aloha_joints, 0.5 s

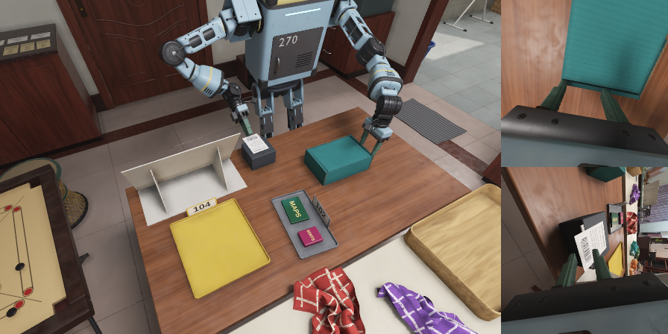R joints 57 82 -116 134 -41 -58 25, 291 -344 89, 82 5 -57, 57 3 82, 30. L joints 79 1 -72 31 70 -78 -62, 600 81 95, 0 -11 -99, -100 1 0, 63. Torso joints 510. Base. Camera 1210 -723 916, -63 26 -73, 40 92 -2
[1.371, 0.012, -1.265, 0.545, 1.228, -1.360, -1.086, 0.58, 0.987, 1.424, -2.024, 2.343, -0.709, -1.012, 0.439, 0.27, 0.510, 0.000, 0.000, 0.000]

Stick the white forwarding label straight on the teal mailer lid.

[1.366, -0.005, -1.267, 0.509, 1.225, -1.344, -1.101, 0.58, 1.003, 1.407, -2.006, 2.327, -0.673, -1.001, 0.425, 0.27, 0.509, 0.000, 0.000, 0.000]
